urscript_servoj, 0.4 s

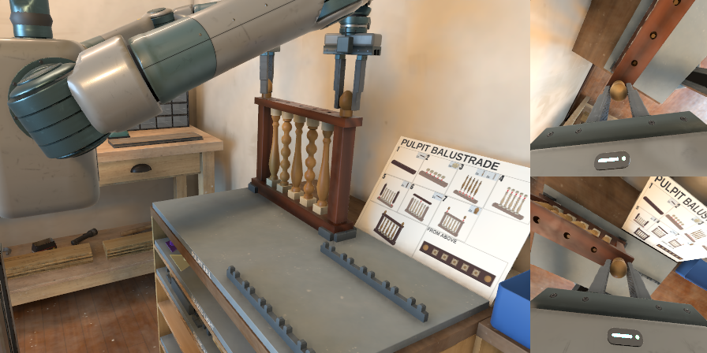R joints 117 13 -106 61 -63 95 25, 716 -88 369, 0 0 -100, 35 -94 0, 36. L joints 114 34 -100 66 -74 101 -18, 717 312 368, 0 0 -100, -76 -65 0, 36. Torso joints 751. Base. Camera 33 -869 497, 48 82 -30, 87 -50 3
servoj([2.0348, 0.2296, -1.8467, 1.0655, -1.1056, 1.6515, 0.4304]) # right
rq_move(182) # right
servoj([1.9884, 0.5977, -1.7386, 1.1443, -1.2931, 1.7709, -0.3112]) # left
rq_move(182) # left
set_torso([0.751])
set_base([0.000, 0.000, 0.0000])

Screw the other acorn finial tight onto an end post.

servoj([2.0847, 0.2105, -1.9666, 1.0638, -1.0052, 1.5924, 1.4204]) # right
rq_move(192) # right
servoj([1.9569, 0.6021, -1.6764, 1.1410, -1.3282, 1.7985, -1.3269]) # left
rq_move(192) # left
set_base([0.000, 0.000, 0.0003])
